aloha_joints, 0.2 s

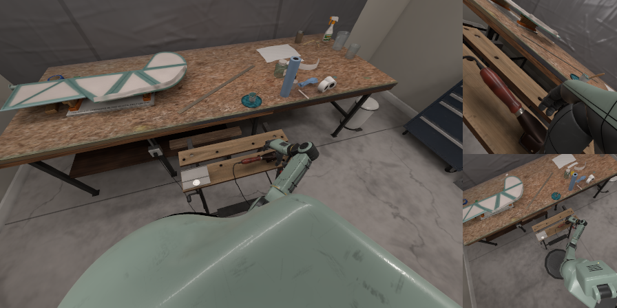R joints 86 28 72 43 -87 -68, 274 -577 818, 14 1 -99, 96 -25 13, 95, tips 19 -1 149, 27 113 150, 5 113 150, -17 113 146. Torso joints 629. Base. Head -45 56. Camera 80 -50 1597, 39 -40 -83, -71 -70 0
[1.501, 0.497, 1.255, 0.745, -1.514, -1.182, 0.82, 0.019, -0.001, 0.149, 0.027, 0.113, 0.150, 0.005, 0.113, 0.150, -0.017, 0.113, 0.146, 0.629, 0.000, 0.000, 0.000, -0.789, 0.977]

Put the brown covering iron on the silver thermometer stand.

[1.495, 0.497, 1.205, 0.746, -1.473, -1.212, 0.81, 0.019, 0.001, 0.149, 0.027, 0.112, 0.150, 0.005, 0.112, 0.150, -0.016, 0.113, 0.145, 0.628, 0.000, 0.000, 0.001, -0.789, 0.976]
